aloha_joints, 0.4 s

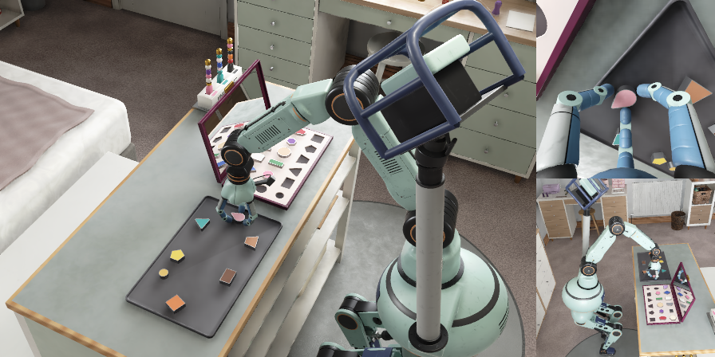R joints -7 21 105 -2 43 -95, 455 57 23, 1 0 -100, -23 97 0, 38, tips 0 -27 147, 23 14 146, -23 14 146. Torso joints 157. Base. Camera -97 1076 1272, 30 -66 -69, -90 -44 2
[-0.121, 0.363, 1.831, -0.038, 0.745, -1.658, 0.27, 0.000, -0.027, 0.147, 0.023, 0.014, 0.146, -0.023, 0.014, 0.146, 0.157, 0.000, 0.000, 0.000]

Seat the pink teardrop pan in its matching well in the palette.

[-0.121, 0.364, 1.831, -0.038, 0.744, -1.658, 0.22, 0.000, -0.023, 0.146, 0.019, 0.011, 0.145, -0.020, 0.011, 0.145, 0.157, 0.000, 0.000, 0.000]
